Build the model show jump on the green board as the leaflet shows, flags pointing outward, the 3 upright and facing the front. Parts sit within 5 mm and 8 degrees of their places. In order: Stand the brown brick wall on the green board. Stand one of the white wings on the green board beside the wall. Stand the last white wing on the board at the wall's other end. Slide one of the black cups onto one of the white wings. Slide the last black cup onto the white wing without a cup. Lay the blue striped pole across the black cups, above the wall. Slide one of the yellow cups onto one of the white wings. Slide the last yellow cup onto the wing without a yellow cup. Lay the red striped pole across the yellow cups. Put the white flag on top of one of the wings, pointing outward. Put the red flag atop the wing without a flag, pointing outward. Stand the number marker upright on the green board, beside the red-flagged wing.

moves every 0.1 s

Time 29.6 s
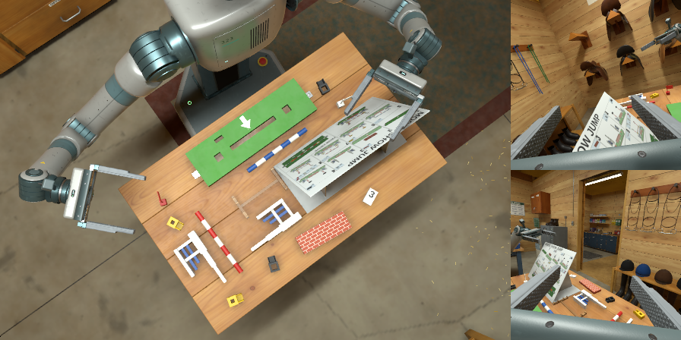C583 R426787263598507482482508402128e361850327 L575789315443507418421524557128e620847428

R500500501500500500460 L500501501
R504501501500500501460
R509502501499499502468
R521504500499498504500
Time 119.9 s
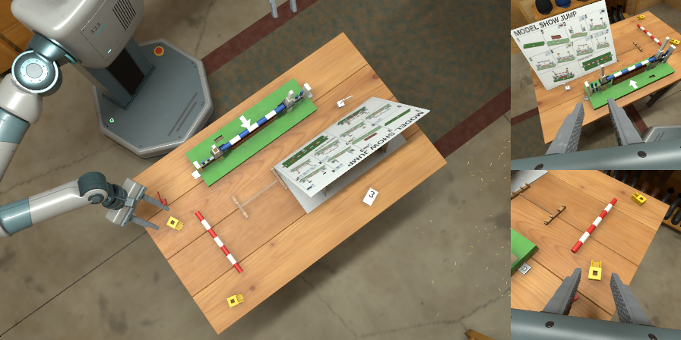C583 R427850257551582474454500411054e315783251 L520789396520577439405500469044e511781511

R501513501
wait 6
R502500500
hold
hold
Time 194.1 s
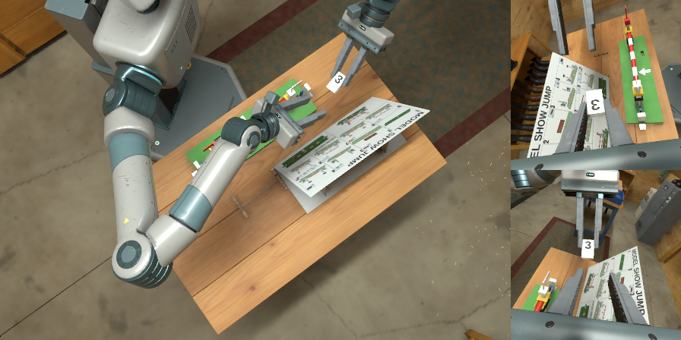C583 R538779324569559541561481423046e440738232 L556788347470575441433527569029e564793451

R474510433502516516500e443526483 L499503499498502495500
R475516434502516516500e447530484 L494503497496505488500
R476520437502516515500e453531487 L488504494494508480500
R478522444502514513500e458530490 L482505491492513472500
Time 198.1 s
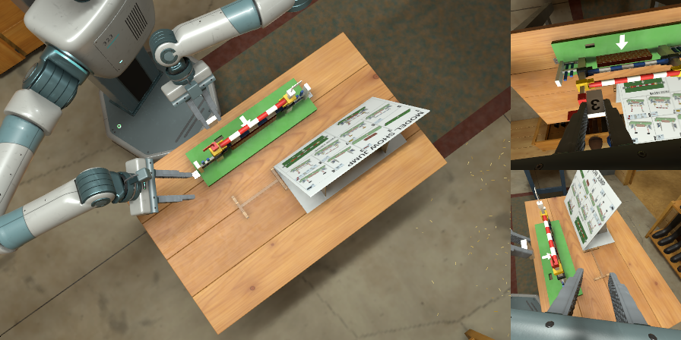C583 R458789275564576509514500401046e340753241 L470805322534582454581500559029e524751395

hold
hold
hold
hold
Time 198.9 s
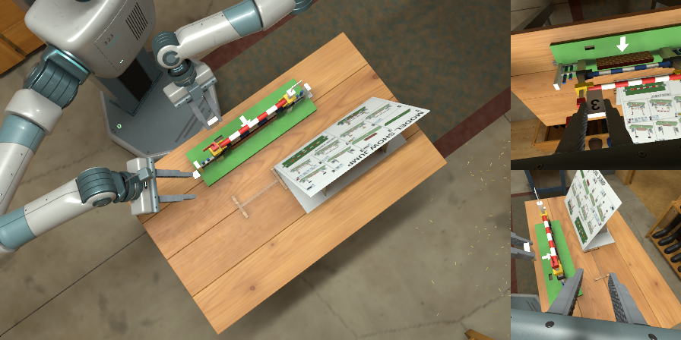C583 R458789275564577509514500401046e340753241 L470810322534582454581500559029e524753395

L501548500
L501556500
L501560500
L501561500
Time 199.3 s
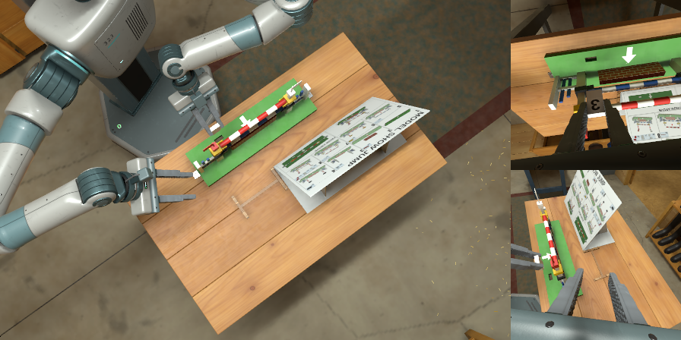C583 R458789275564577509514500401046e340753241 L470829322534582454581500559029e525765392

L501559501
L501556501
L501548501
L501540501
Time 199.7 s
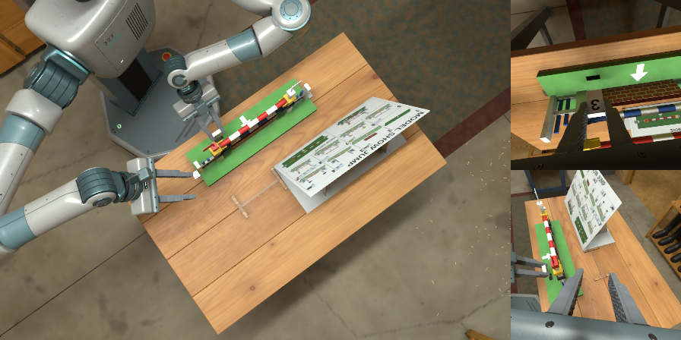C583 R458789275564577509514500401046e340753241 L470847322534582454581500559029e525779390

L501528500
L501519500
L502511500
hold
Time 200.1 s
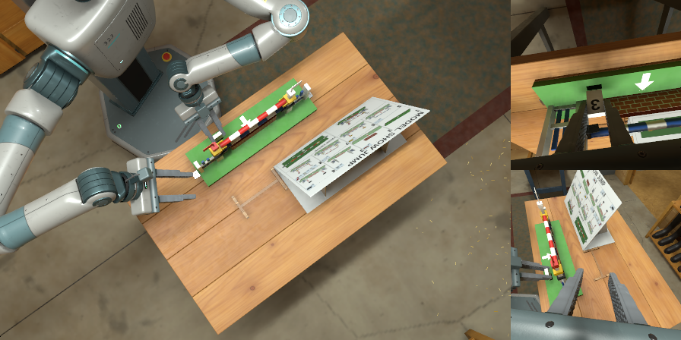C583 R458789275564577509514500401046e340753241 L470853322534582454581500559029e525785389

hold
hold
hold
hold
L501500500
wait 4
L502503501
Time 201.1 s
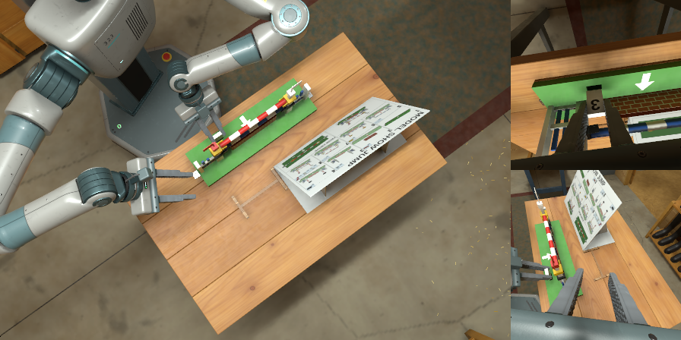C583 R458789275564577509514500401046e340753241 L470853322534582454581500559029e525785389

L502505501500501500500
L502508501
L502508500
L502508500
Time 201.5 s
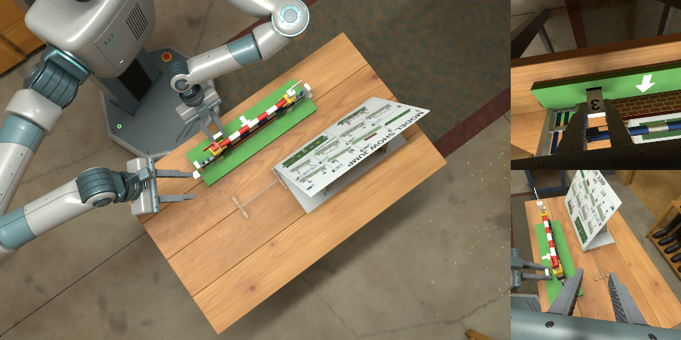C583 R458789275564577509514500401046e340753241 L470855322533582454581500558029e525786390

L501508500
L501508501
L501508501
L502508501
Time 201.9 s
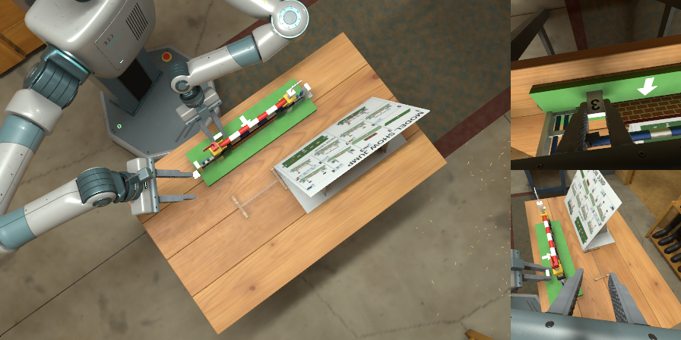C583 R458789275564577509514500401046e340753241 L470857322533582454581500558029e525787390

L502508500
L501508500
L501507500
L501506500
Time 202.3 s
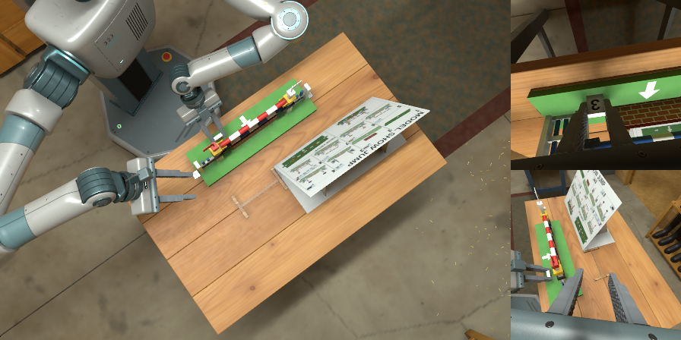C583 R458789275564577509514500401046e340753241 L470859322533582454581500558029e525789390

hold
hold
L502502500500500501515
hold
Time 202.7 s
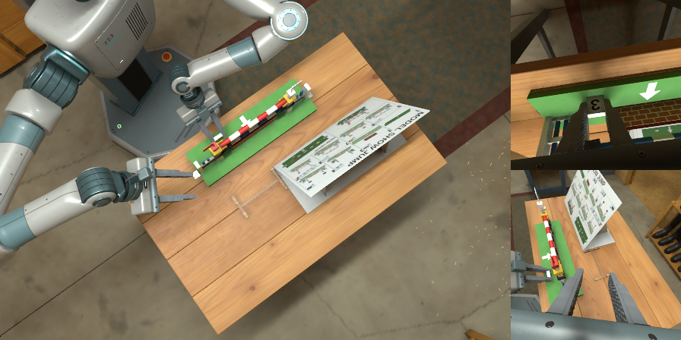C583 R458789275564577509514500401046e340753241 L470859322534582454581500558029e525789390

hold
L501501501500500500500
hold
L500497502
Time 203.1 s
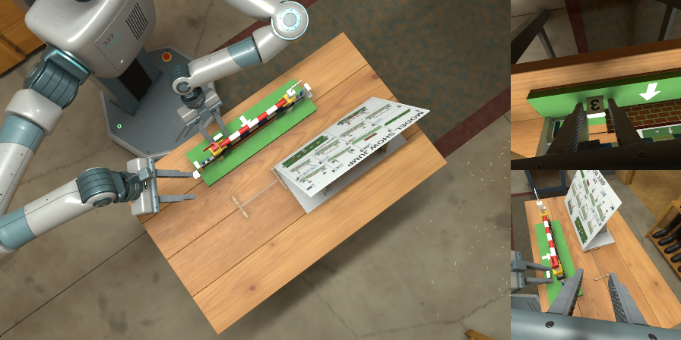C583 R458789275564577509514500401046e340753241 L470860322533582454581500558044e525790390

L499493503
L497482507
L494471510
L493458512
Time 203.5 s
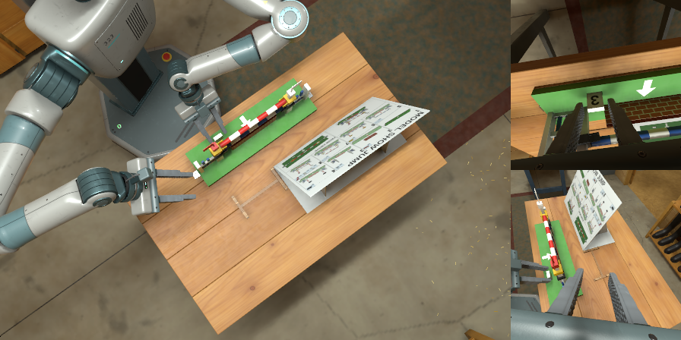C583 R458789275564577509514500401046e340753241 L469856323533582454581500558044e525786390

L494450511
L495446509
L496447508
L497454507
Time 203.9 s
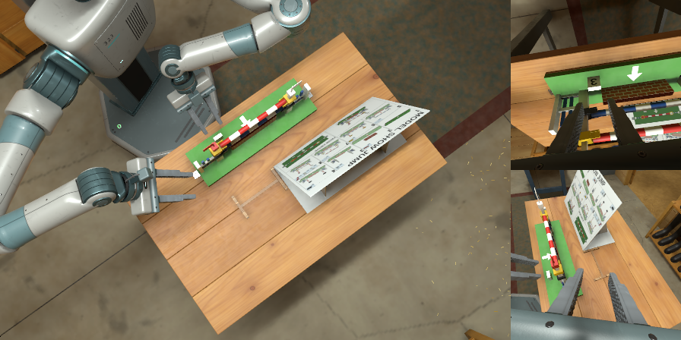C583 R458789275564577509514500401046e340753241 L466837327533582454581500558044e525773389

L498462506
L499472505
L499482504
L500490502
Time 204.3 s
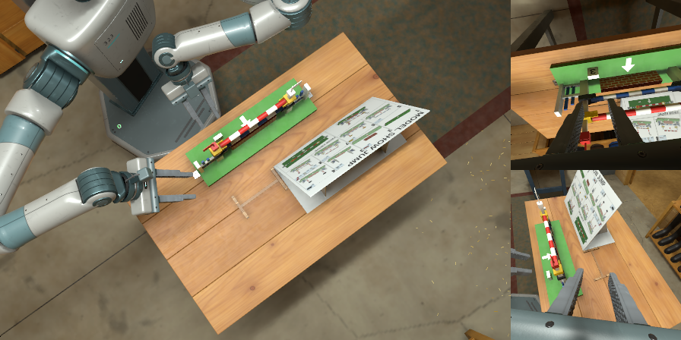C583 R458789275564577509514500401046e340753241 L465825329533582454581500558044e524764390

hold
hold
hold
hold
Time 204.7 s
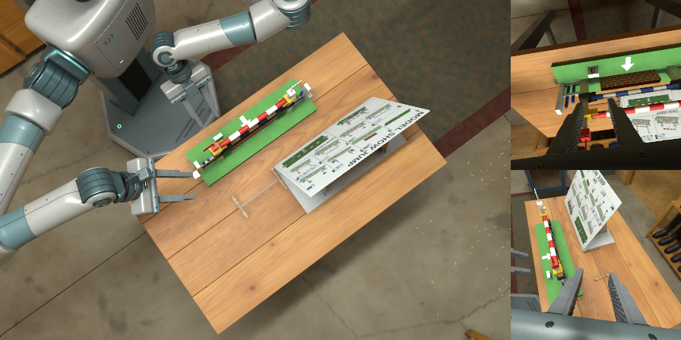C583 R458789275564577509514500401046e340753241 L465824329533582454581500558044e524763390

hold
hold
hold
hold
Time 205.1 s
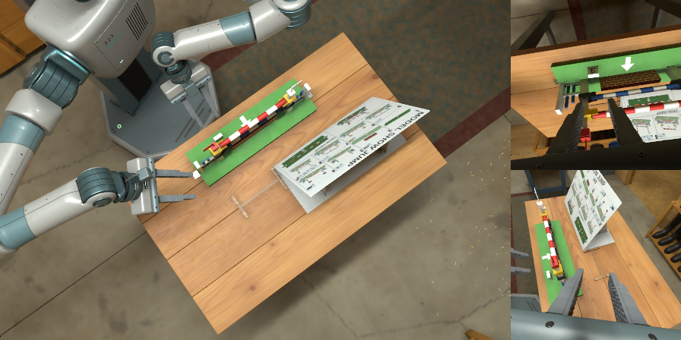C583 R458789275564577509514500401046e340753241 L465824329533582454581500558044e524763390

hold
hold
hold
hold
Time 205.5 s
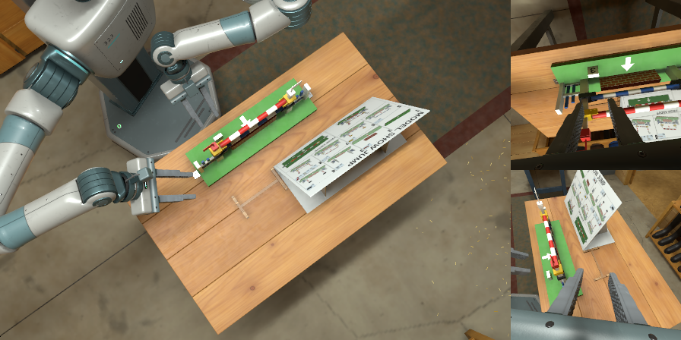C583 R458789275564577509514500401046e340753241 L465824329533582454581500558044e524763390

done
